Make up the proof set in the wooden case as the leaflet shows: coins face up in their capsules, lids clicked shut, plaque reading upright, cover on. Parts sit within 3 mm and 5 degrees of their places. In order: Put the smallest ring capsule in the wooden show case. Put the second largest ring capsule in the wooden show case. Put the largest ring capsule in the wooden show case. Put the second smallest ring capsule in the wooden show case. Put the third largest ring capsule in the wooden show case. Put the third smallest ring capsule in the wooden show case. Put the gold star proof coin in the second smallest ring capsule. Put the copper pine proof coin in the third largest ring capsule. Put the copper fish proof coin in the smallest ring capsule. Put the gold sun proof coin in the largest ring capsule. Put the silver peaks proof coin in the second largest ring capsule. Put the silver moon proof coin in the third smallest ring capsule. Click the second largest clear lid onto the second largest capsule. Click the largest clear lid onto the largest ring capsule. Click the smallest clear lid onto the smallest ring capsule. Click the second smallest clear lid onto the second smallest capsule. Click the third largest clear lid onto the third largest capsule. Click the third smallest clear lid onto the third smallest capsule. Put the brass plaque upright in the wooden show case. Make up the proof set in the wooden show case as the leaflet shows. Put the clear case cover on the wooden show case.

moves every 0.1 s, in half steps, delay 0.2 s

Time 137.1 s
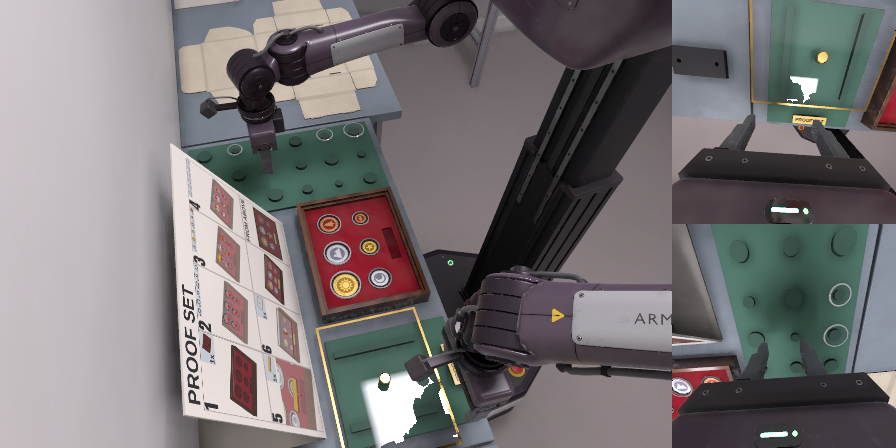C554 R467690426500600500478500598045e553624450 L548683304500600500479500598081e592561271

R444506552
R460512536
R476516522
R491516511
R498512504
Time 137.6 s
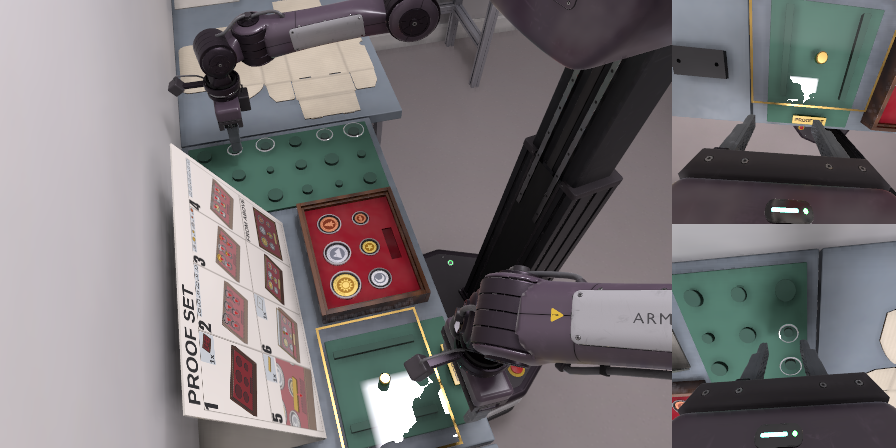C554 R451692442500600500478500598045e539621452 L548683304500600500479500598081e592561271

R501508502
hold
hold
hold
R503508500
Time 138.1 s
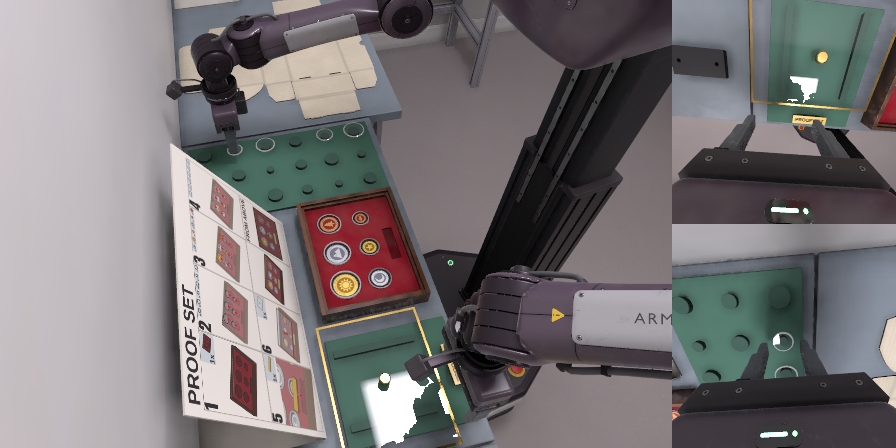C554 R449695443500600500478500598045e537621453 L548682304500600500479500598081e592561271

R504518499
R503520500
R501514502
R503510500
R502504499
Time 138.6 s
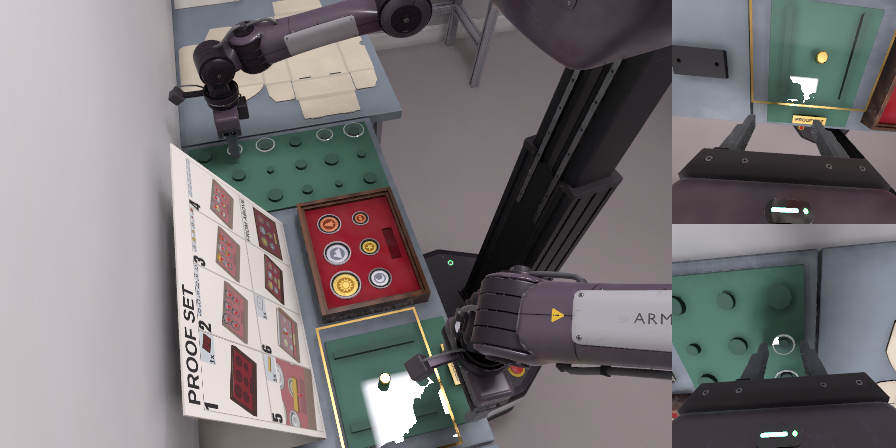C554 R449698443500600500478500598045e536620453 L548683304500600500479500598081e592561271

hold
hold
R501500502500500500480
hold
hold
hold
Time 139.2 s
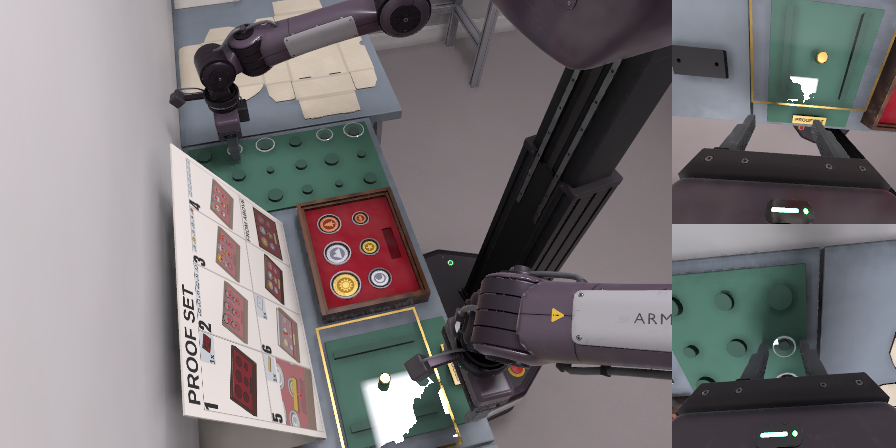C554 R449700443500600500478500598045e536620453 L548683304500600500479500598081e592561271

hold
hold
hold
R501498502500500500490
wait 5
R504482502
R506464501
R514460492
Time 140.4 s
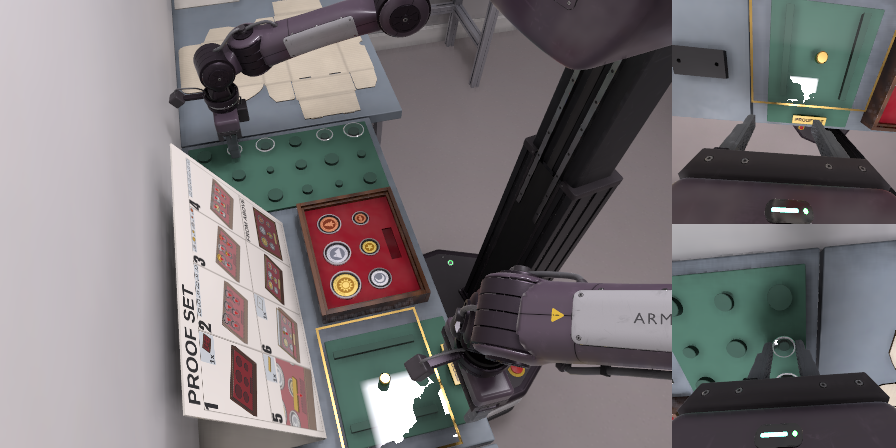C554 R449700443500600500478500598032e536620453 L548683304500600500479500598081e592561271

R526464484
R543472471
R560482457
R575492446
R586498441
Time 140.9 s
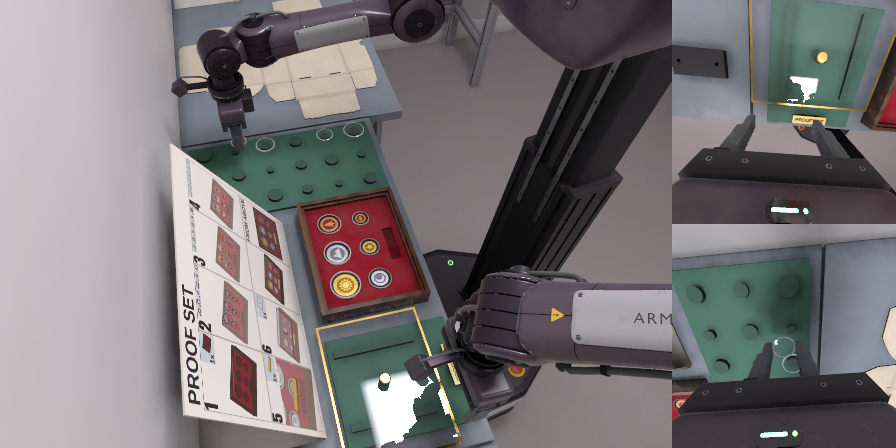C554 R453691440500600500478500598032e543622451 L548683304500600500479500598081e592561271

R589500439
R587500440
R587502440
R586502438
R586500438
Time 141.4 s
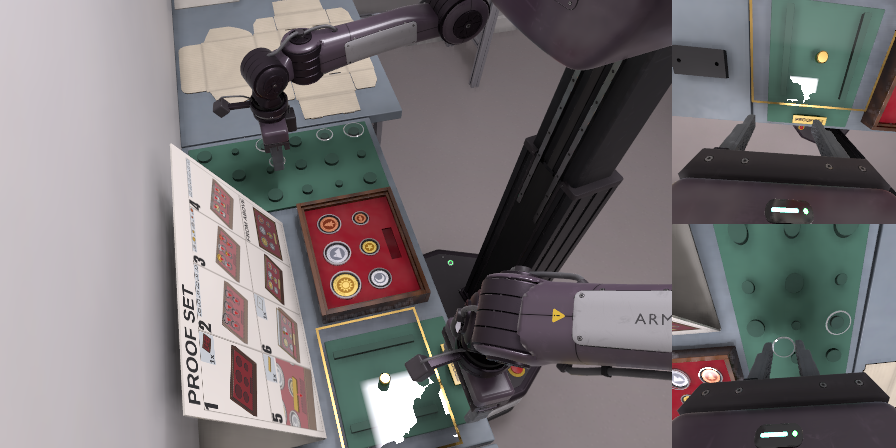C554 R477689422500600500478499598032e562624453 L549683304500600500479500598081e592561271

R587500440
R587500440
R586500441
R576504448
R563508457
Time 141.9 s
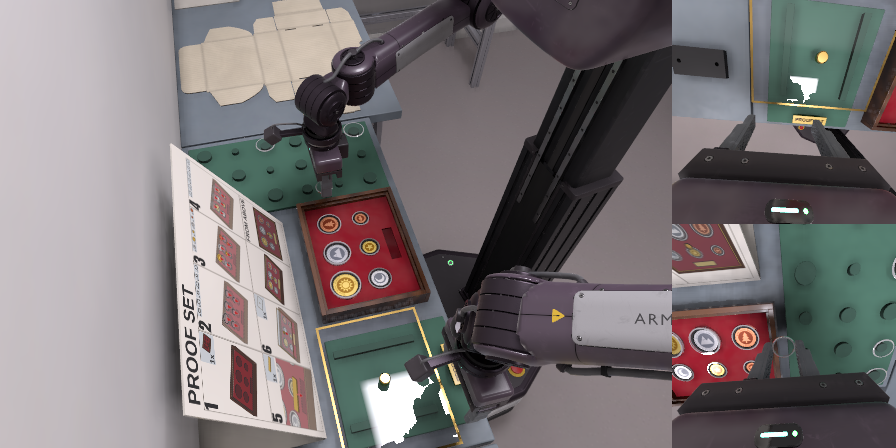C554 R501690405500600501479499598032e571622461 L548683304500600500479499598081e592561271

R544514468
R529518482
R513518493
R504514499
R501508502
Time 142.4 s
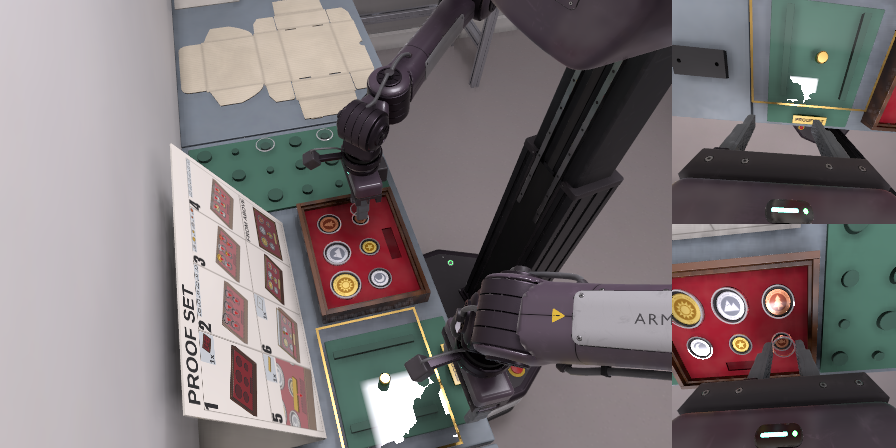C554 R516693394500600501478499598032e569621465 L548683304500600500479500598081e592561271

hold
hold
hold
R500506503
R500512503
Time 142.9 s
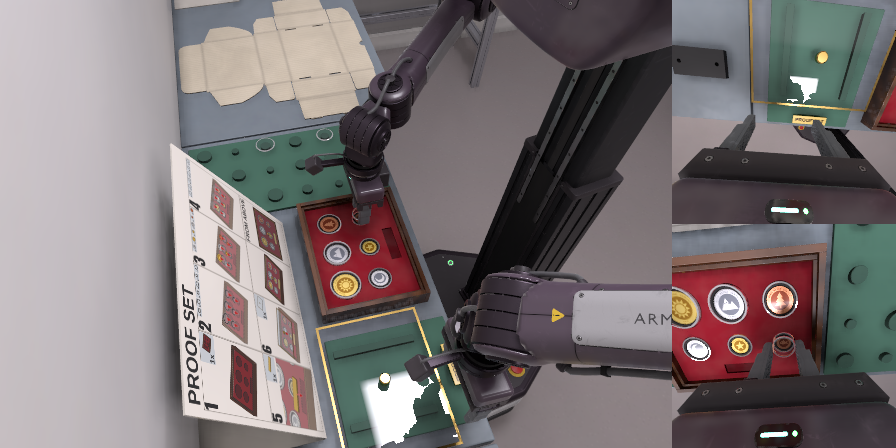C554 R517695393500600500478500598032e569621465 L548683304500600500479500598081e592561271

R501510502
R501508502
R502508503
R502508503
R502510503
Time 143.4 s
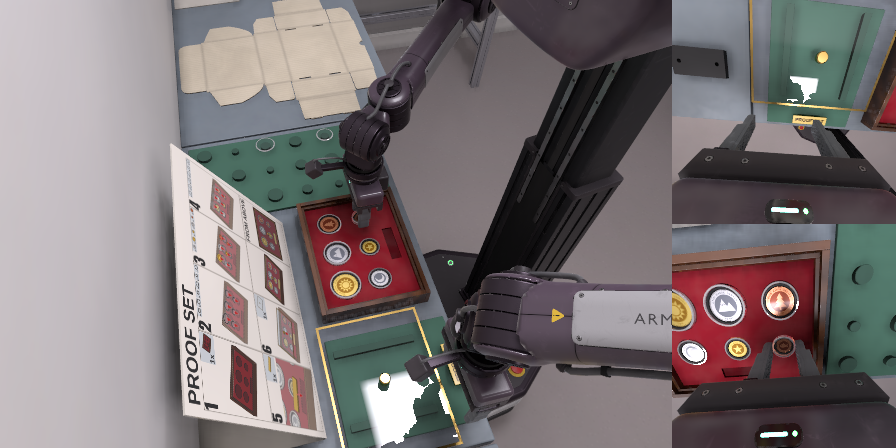C554 R517698393500600500478500598032e569622464 L548683304500600500479500598081e592561271

R502514503
hold
hold
R501506504
R501500504
R502496503
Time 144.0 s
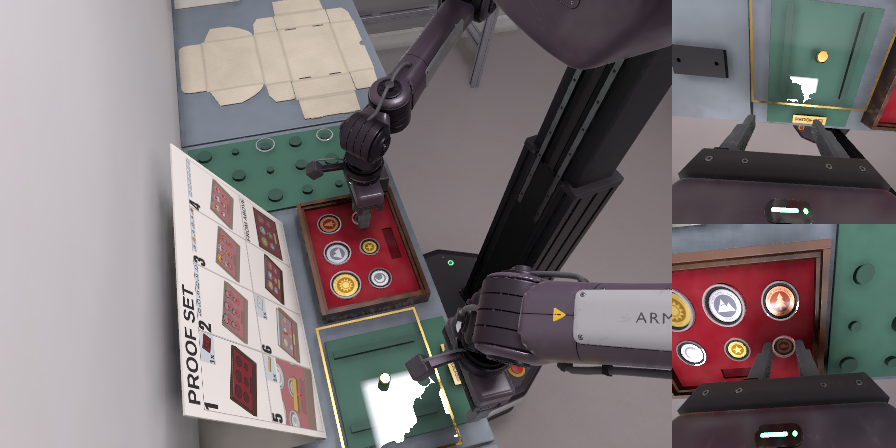C554 R517698393500600500478500598032e569622464 L549683304500600500479500598081e592561271

R502494503498502501500
hold
R501496502500500500500
R501498502
hold
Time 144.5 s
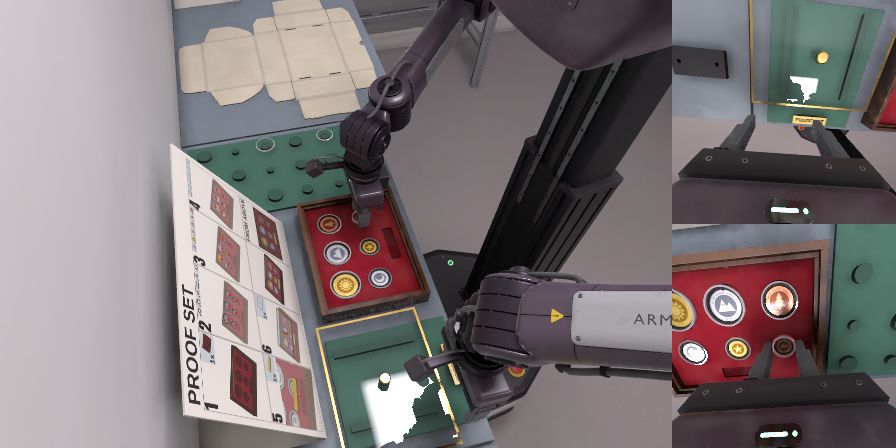C554 R517697393500600500479500598032e569622465 L548683304500600500479500598081e592561271

hold
R500502503
R500506503500500500510
R501504502500500500508
hold
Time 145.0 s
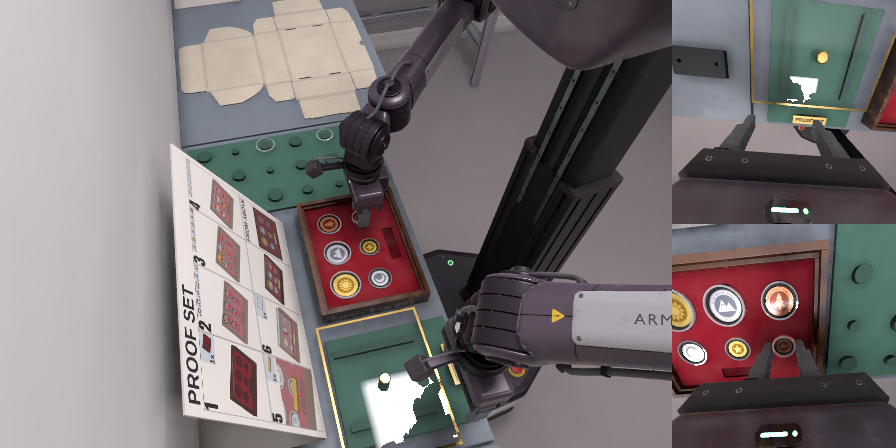C554 R517698393500600500479500598032e569622464 L548683304500600500479500598081e592561271

hold
hold
hold
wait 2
R502484503
R501470504
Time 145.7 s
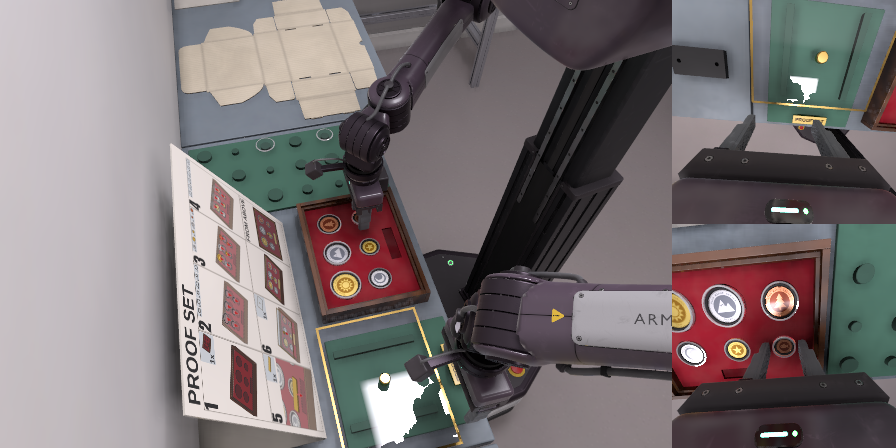C554 R517698393500600500479500598040e569622464 L548683304500600500479500598081e592561271

R496468515
R493470527500500500509
R489478547
R483486566
R478494580
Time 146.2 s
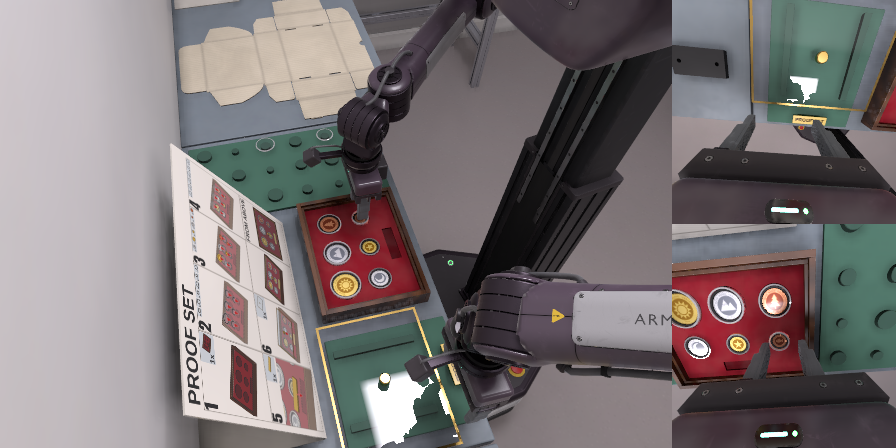C554 R516691396500600500479500598040e571621466 L548683304500600500479500598081e592561271

R477498588
R475500592
R472500591
R474498590
R473498593
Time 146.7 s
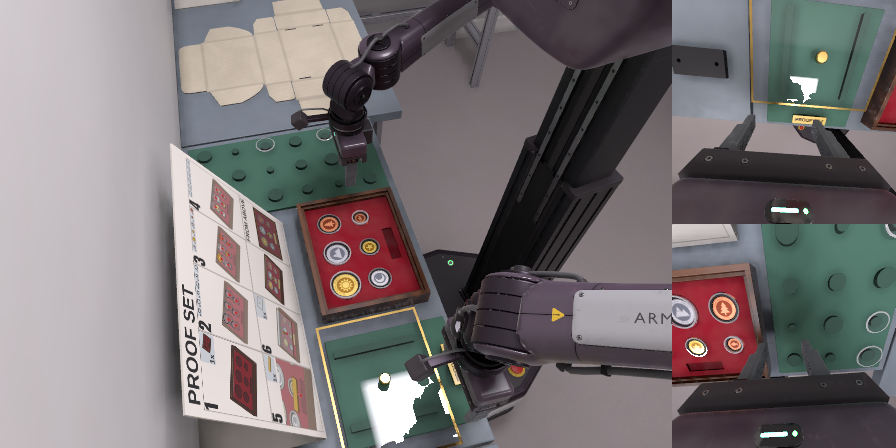C554 R510690417500600500479500598049e583617467 L548682304500600500479500598081e592561271

R474500595
R477502591
R478504580
R482508567e479510478
R486512549e478510494
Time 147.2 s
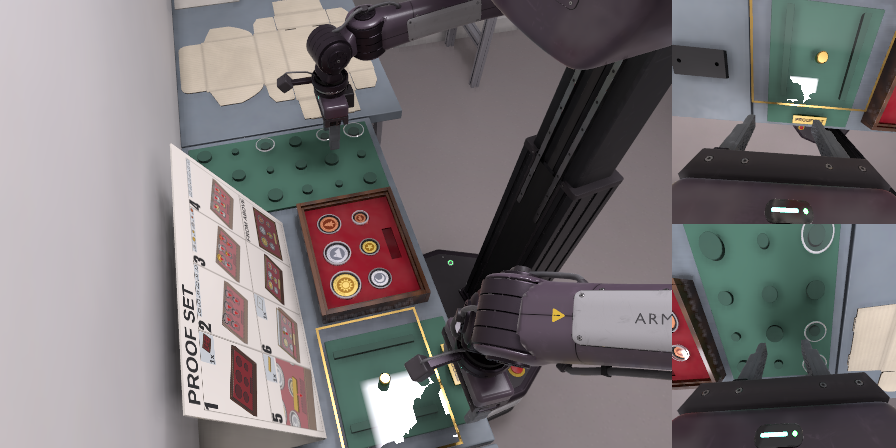C554 R502690442500600500479500598049e589617455 L548683304500600500479500598081e592561271

R492518530e485506503
R497518517e491502509
R500514507e494502512
R501508502e496502508
Re498500504
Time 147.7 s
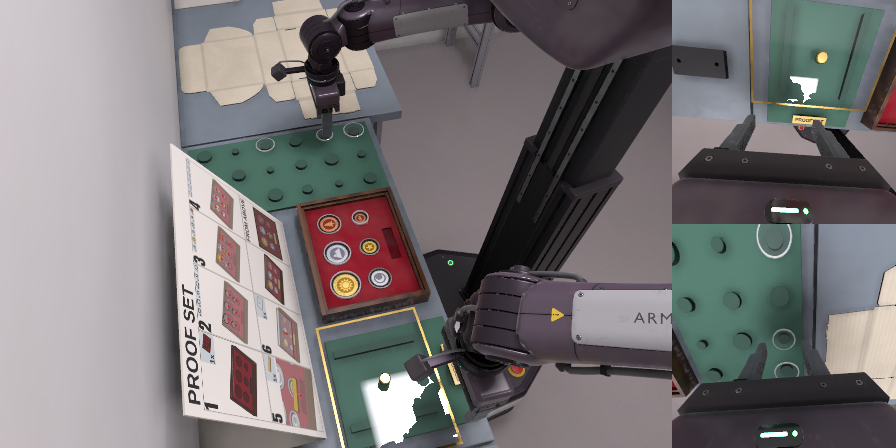C554 R499693453500600500479500598049e586619453 L548682304500600500479500598081e592561271

hold
hold
R501510502
R500520500
R501522502
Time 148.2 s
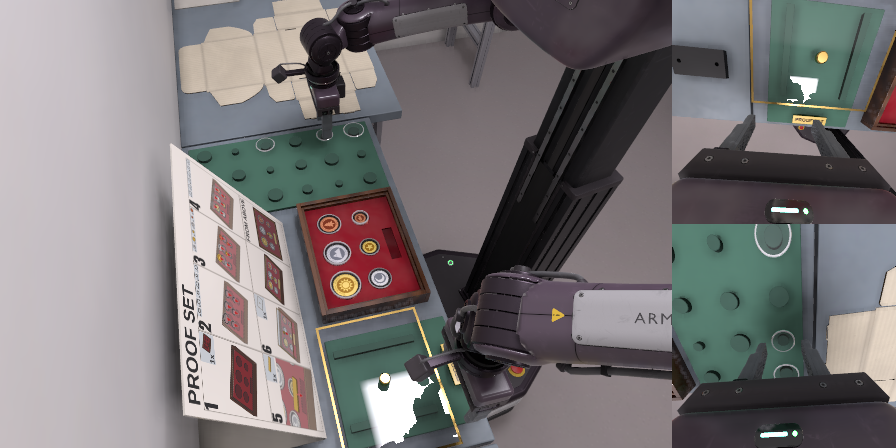C554 R499695454500600500479500598049e586619454 L548683304500600500479500598081e592561271

R501518502
R503510500
R500504500498500501500
R501502502
hold
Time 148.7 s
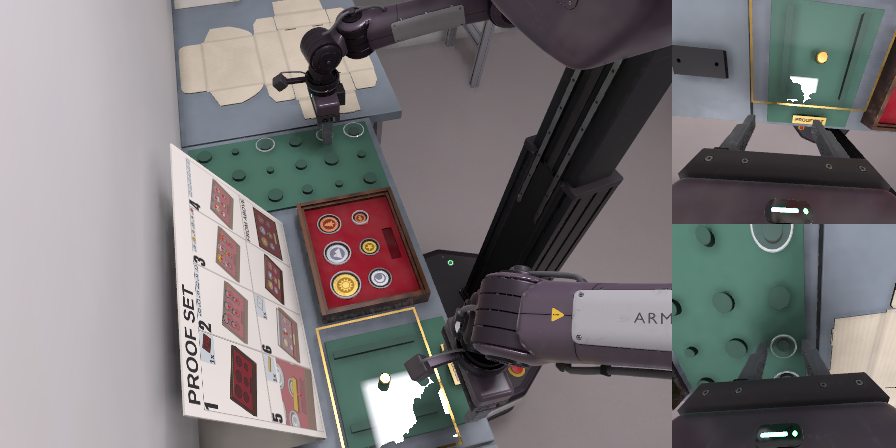C554 R499700453500600500479500598049e585619456 L548683304500600500479500598081e592561271

hold
R501500502500500500480
hold
hold
hold
hold
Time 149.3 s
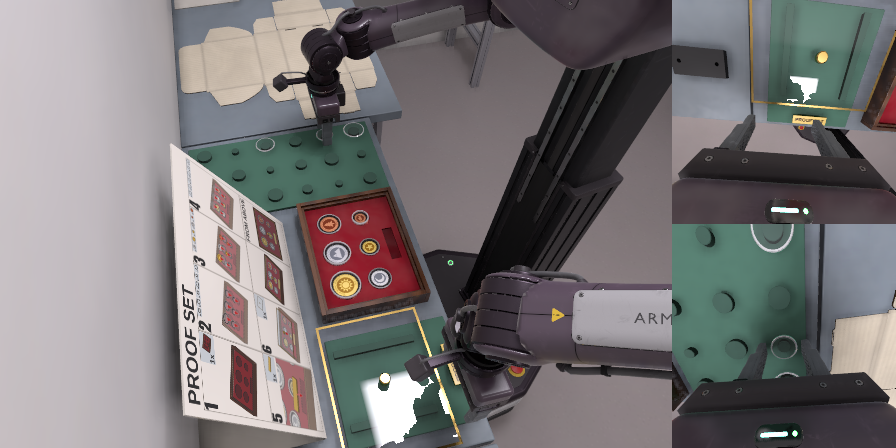C554 R499700453500600500479500598045e585619456 L548683304500600500479500598081e592561271

hold
hold
R501498502500500500490
hold
R501500502
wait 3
R501482502
R503464500
R505460489
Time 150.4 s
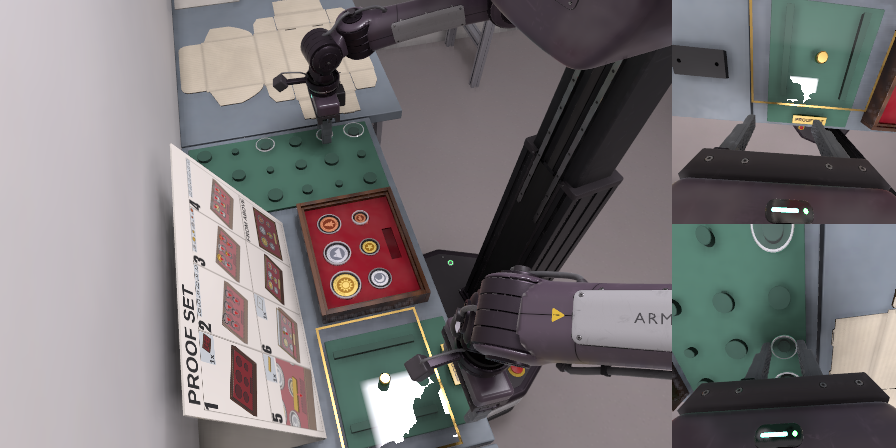C554 R499700453500600500479500598037e585619456 L548683304500600500479500598081e592561271

R509464474
R515472452
R521482433
R523492419
R525498408
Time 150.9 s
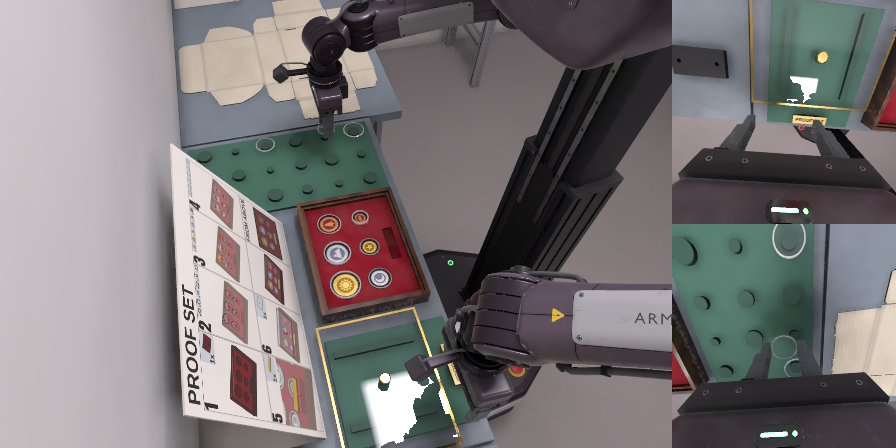C554 R501691447500600500479500598037e588618454 L548683304500600500479500598081e592561271

R529500403
R529500400
R529500400
R529500403
R530500405
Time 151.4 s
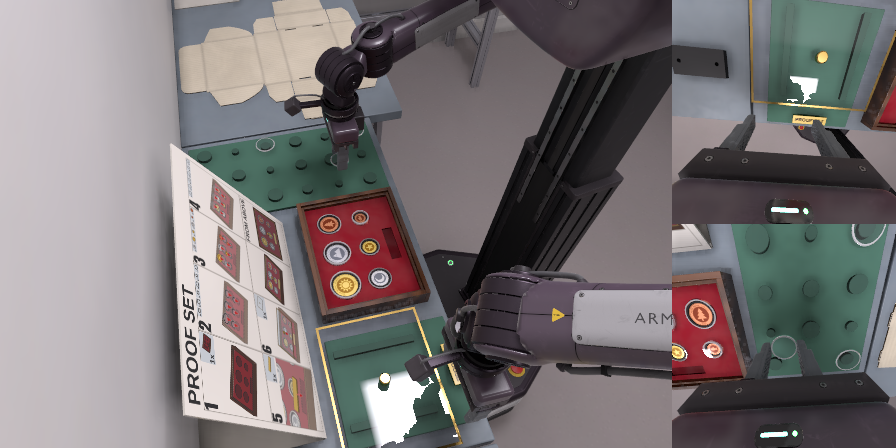C554 R508690421500600500479500598037e584617467 L548683304500600500479500598081e592561271

R529498403
R529498403
R527500404
R524502414
R520506432
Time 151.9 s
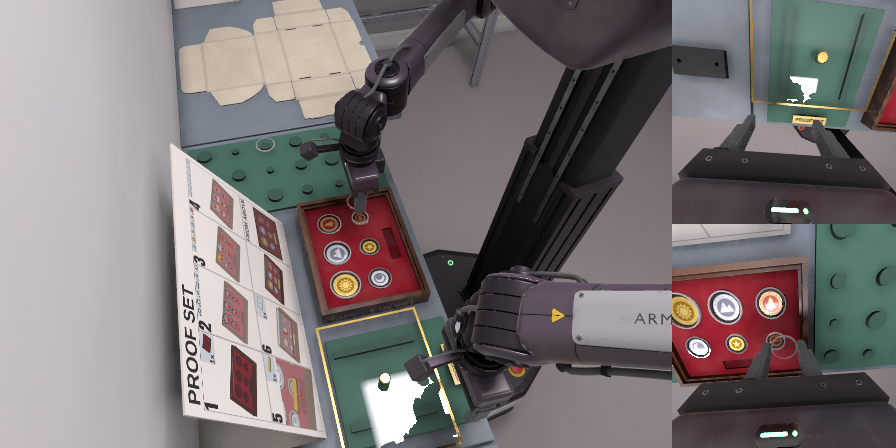C554 R516690394500600501479499598037e569621466 L548683304500600500479500598081e592561271

R515512452
R511518470
R506518488
R503516500
hold
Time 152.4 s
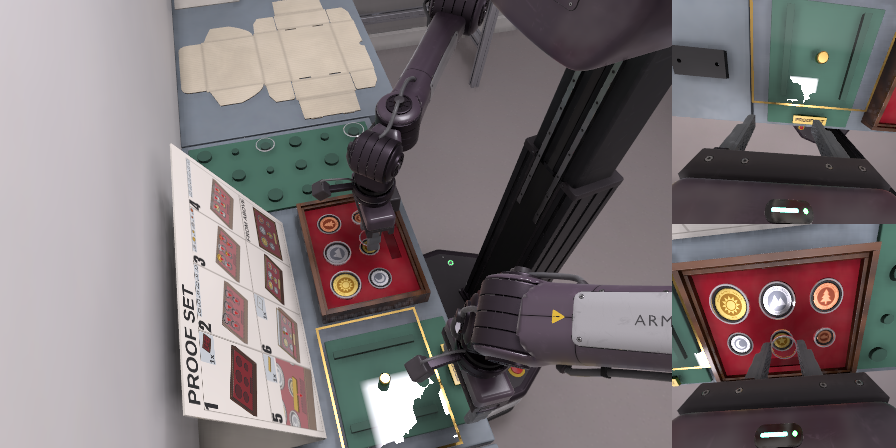C554 R520692377500600500479500598037e562624456 L548683304500600500479500598081e592561271

R501502502
hold
hold
R500506503
R498512504
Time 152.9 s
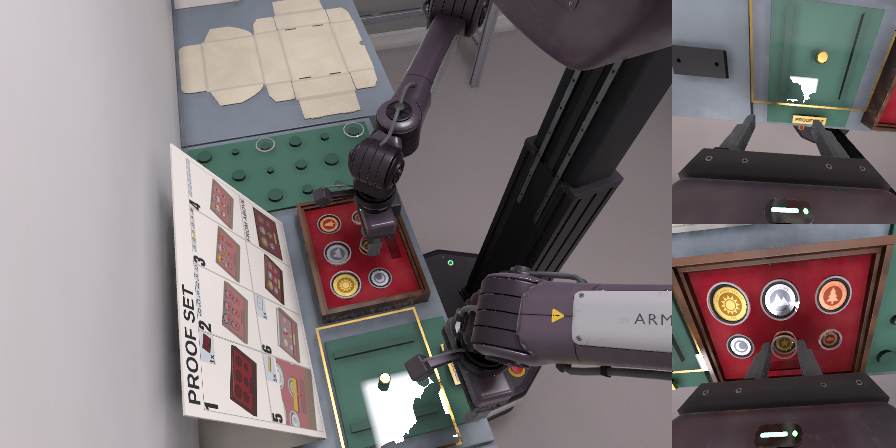C554 R520695376500600500479500598037e562624455 L548683304500600500479500598081e592561271

R500510503
R501506502
R501506502
R501508502
R501512504
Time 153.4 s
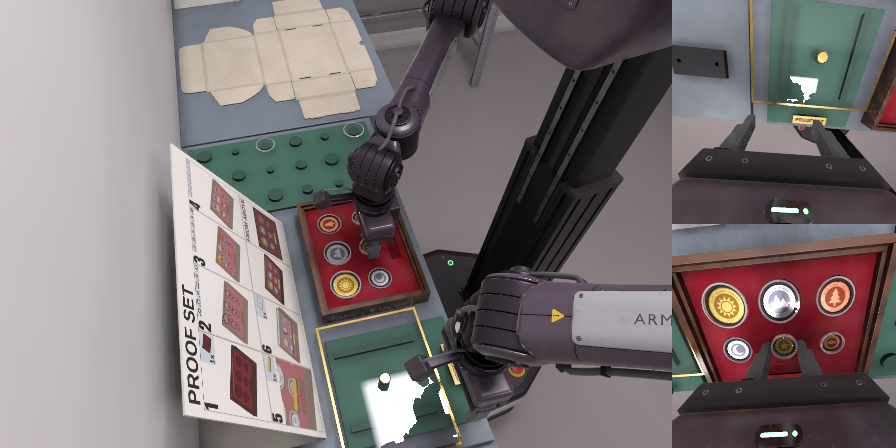C554 R520698376500600500479500598037e561624455 L548683304500600500479500598081e592561271

R501514504
R501514504
hold
hold
R501506504
R501500504
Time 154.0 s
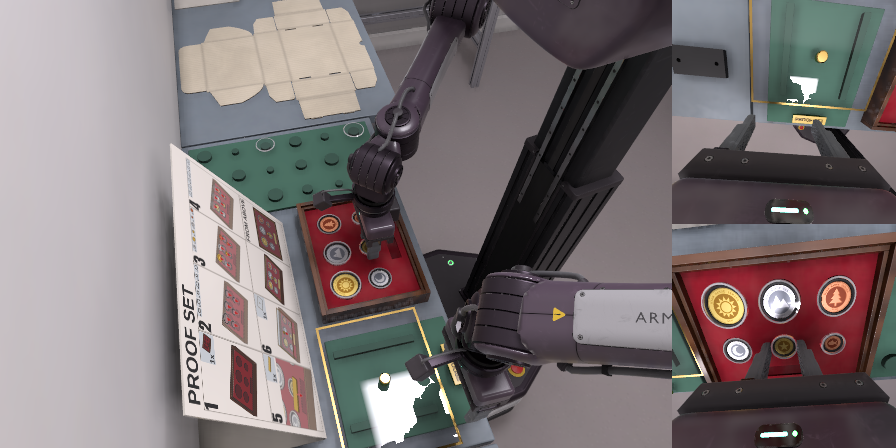C554 R520698376500600500479500598037e561624454 L549683304500600500479500598081e592561271

R501496504
R502494503
hold
hold
R500498503
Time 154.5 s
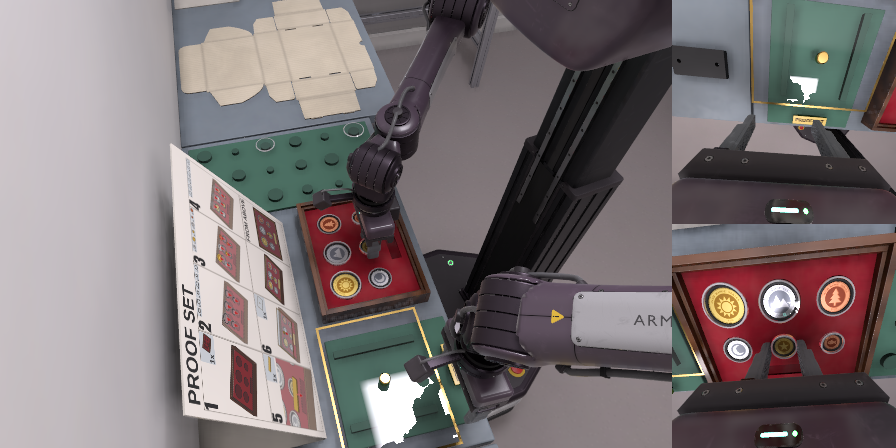C554 R520697376500600500479500598037e562624455 L548683304500600500479500598081e592561271

hold
hold
R501502502
R501504502500500500510
R501502502500500500508
R501500502
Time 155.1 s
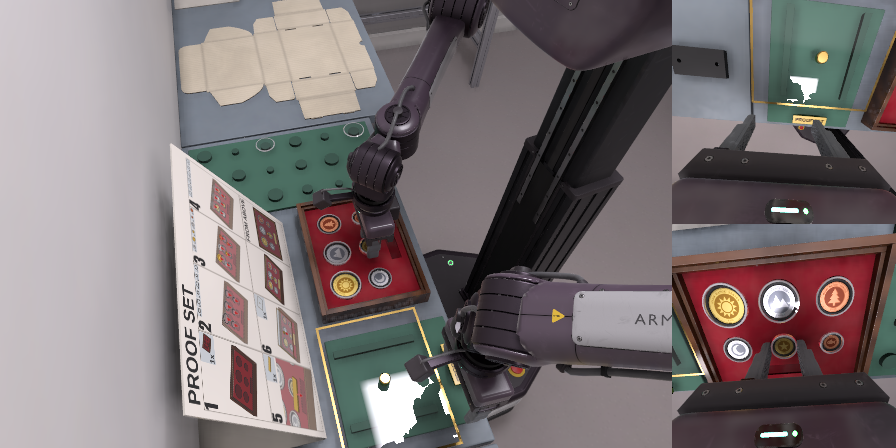C554 R520697376500600500479500598037e561624455 L548683304500600500479500598081e592561271

hold
hold
hold
hold
hold
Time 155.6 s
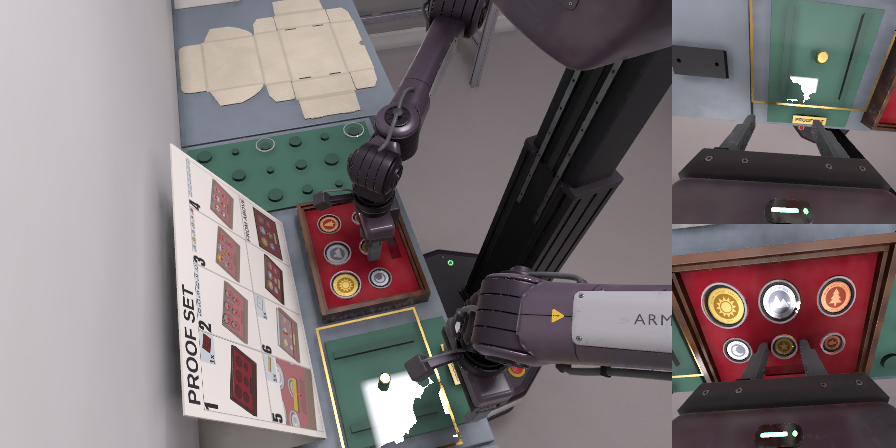C554 R520698376500600500479500598045e561624455 L548683304500600500479500598081e592561271

R501484504
R502470506
R501468514
R501472532500500500513
R498480556
R496486574
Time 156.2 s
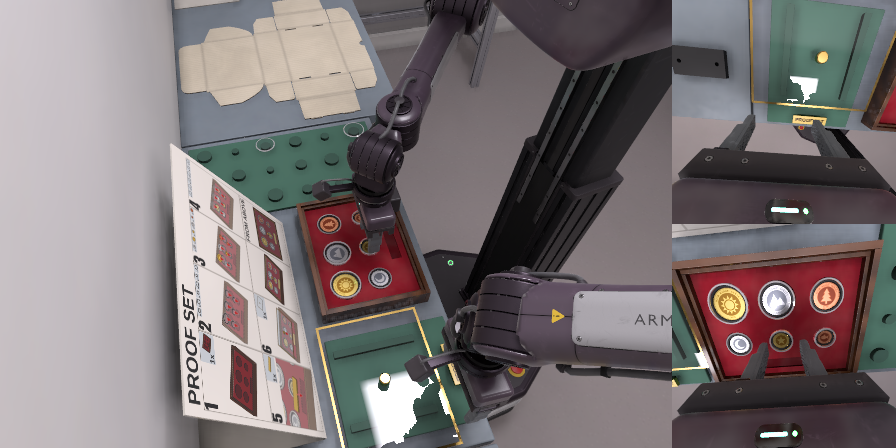C554 R520693377500600500479500598045e562623457 L548683304500600500479500598081e592561271

R497492591
R496498601
R496500604
R494500605
R494500605
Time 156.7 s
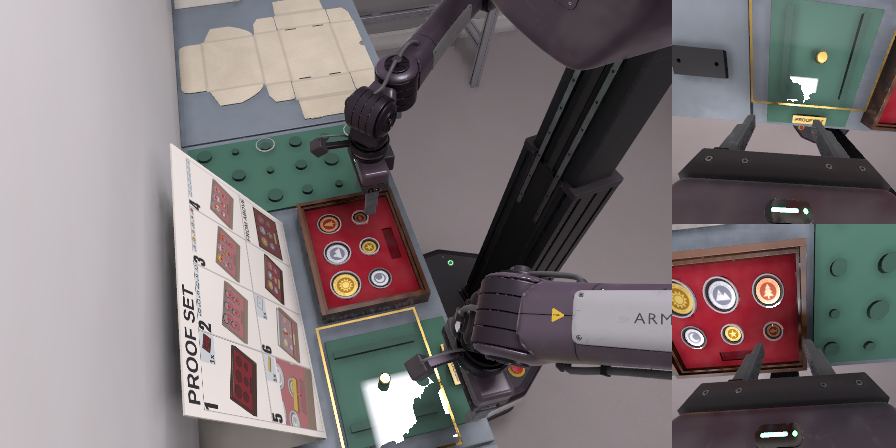C554 R519690401500600500479500598058e573620469 L548682304500600500479500598081e592561271

R494500605
R495500602e563476482
R494500605e557480466
R495500607e548486451
R494500605e533494439
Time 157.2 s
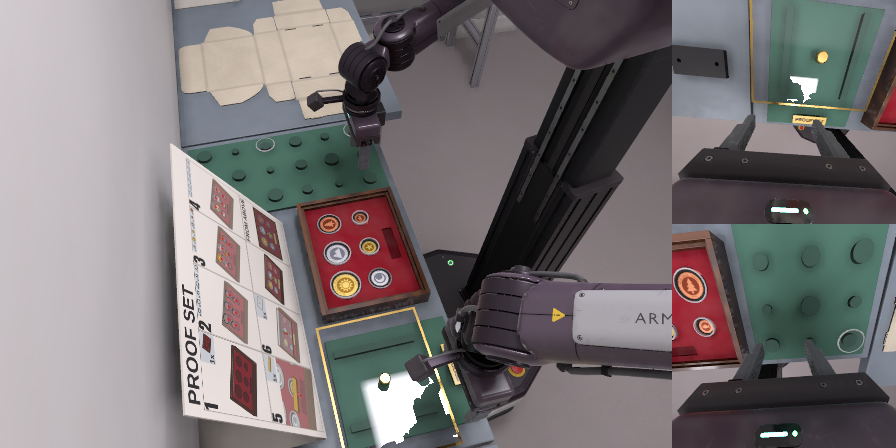C554 R517690429500600500479500598058e593612471 L548683304500600500479500598081e592561271

R496504594e514500441
R497508578e498506460
R498514556e489508491
R498518536e489506508
R498518518e491504514
